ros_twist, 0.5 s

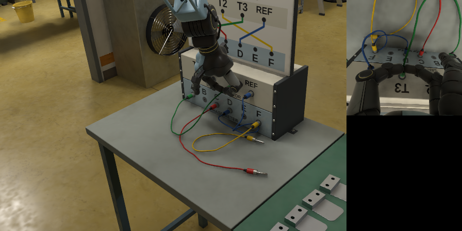R 886 -115 134, 33 7 -94, -21 98 0, 0, tips 0 -14 156, 30 95 176, 0 9 159, -30 95 176. Camera 191 -979 735, 43 74 -52, 83 -55 -10

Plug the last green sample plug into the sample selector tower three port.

twist: {linear: {x: -0.027, y: -0.002, z: 0.001}, angular: {x: 0.00, y: 0.00, z: 0.00}}
gripper: {position: 0.000}
thumb: {thumb_x: 0.000, thumb_y: 0.000, thumb_z: 0.000}
index: {index_x: 0.000, index_y: 0.000, index_z: 0.000}
middle: {middle_x: 0.000, middle_y: 0.000, middle_z: 0.000}
ring: {ring_x: 0.000, ring_y: 0.000, ring_z: 0.000}
